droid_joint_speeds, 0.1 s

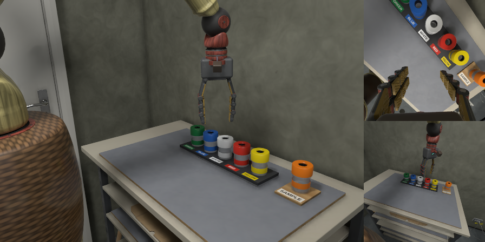R joints 12 22 31 86 0 39 -61, 616 -121 1082, 2 0 -100, 76 -65 2, 73. Torso joints 412. Base. Camera -14 -751 1360, 58 75 -31, 78 -62 -3

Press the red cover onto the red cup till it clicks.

[0.00, 0.00, 0.00, 0.00, 0.00, 0.00, 0.00, 0.44, 0.000, 0.000, 0.000, 0.00]
